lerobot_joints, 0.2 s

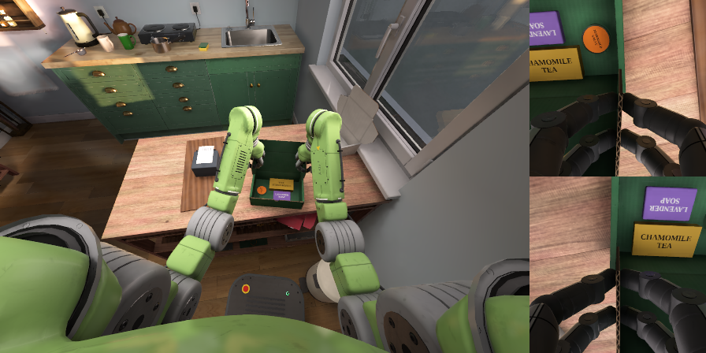R joints -10 0 63 62 118 148 36, 565 -117 964, 20 1 -98, -7 100 -1, 0, tips 19 -6 146, 18 7 146, -18 6 146, -18 -7 146. L joints -13 0 63 60 120 145 39, 566 96 963, 21 -2 -98, 8 100 0, 0, tips 18 8 146, 18 -5 146, -18 -6 147, -18 7 147. Torso joints 697. Base. Camera 106 6 1533, 57 5 -82, 9 -100 0
{"right_j1.pos": -10.4, "right_j2.pos": -0.2, "right_j3.pos": 62.7, "right_j4.pos": 61.7, "right_j5.pos": 118.1, "right_j6.pos": 147.6, "right_j7.pos": 35.6, "right_grip.pos": 0, "right_thumb_x.pos": 18.6, "right_thumb_y.pos": -5.8, "right_thumb_z.pos": 146.3, "right_index_x.pos": 18.4, "right_index_y.pos": 7.2, "right_index_z.pos": 145.9, "right_middle_x.pos": -18.4, "right_middle_y.pos": 6.3, "right_middle_z.pos": 146.0, "right_ring_x.pos": -18.4, "right_ring_y.pos": -6.9, "right_ring_z.pos": 145.7, "left_j1.pos": -12.8, "left_j2.pos": 0.0, "left_j3.pos": 63.5, "left_j4.pos": 60.1, "left_j5.pos": 120.3, "left_j6.pos": 145.1, "left_j7.pos": 39.3, "left_grip.pos": 0, "left_thumb_x.pos": 18.0, "left_thumb_y.pos": 7.6, "left_thumb_z.pos": 146.0, "left_index_x.pos": 18.4, "left_index_y.pos": -5.4, "left_index_z.pos": 145.9, "left_middle_x.pos": -18.4, "left_middle_y.pos": -6.0, "left_middle_z.pos": 146.6, "left_ring_x.pos": -18.4, "left_ring_y.pos": 6.9, "left_ring_z.pos": 146.8, "t1.pos": 697.0, "forward.pos": 0.0, "left.pos": 0.0, "turn_left.pos": 0.0}

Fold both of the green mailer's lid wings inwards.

{"right_j1.pos": -12.4, "right_j2.pos": -5.3, "right_j3.pos": 58.2, "right_j4.pos": 74.4, "right_j5.pos": 120.0, "right_j6.pos": 142.2, "right_j7.pos": 47.8, "right_grip.pos": 0, "right_thumb_x.pos": 18.5, "right_thumb_y.pos": 11.0, "right_thumb_z.pos": 137.3, "right_index_x.pos": 18.4, "right_index_y.pos": -15.6, "right_index_z.pos": 132.8, "right_middle_x.pos": -18.4, "right_middle_y.pos": -16.5, "right_middle_z.pos": 132.9, "right_ring_x.pos": -18.4, "right_ring_y.pos": 14.8, "right_ring_z.pos": 133.7, "left_j1.pos": -15.3, "left_j2.pos": -5.5, "left_j3.pos": 60.1, "left_j4.pos": 71.5, "left_j5.pos": 120.8, "left_j6.pos": 140.1, "left_j7.pos": 50.6, "left_grip.pos": 0, "left_thumb_x.pos": 18.0, "left_thumb_y.pos": -8.4, "left_thumb_z.pos": 137.4, "left_index_x.pos": 18.4, "left_index_y.pos": 16.6, "left_index_z.pos": 132.9, "left_middle_x.pos": -18.4, "left_middle_y.pos": 19.2, "left_middle_z.pos": 132.5, "left_ring_x.pos": -18.4, "left_ring_y.pos": -19.5, "left_ring_z.pos": 131.8, "t1.pos": 697.1, "forward.pos": 0.1, "left.pos": 0.2, "turn_left.pos": 0.0}
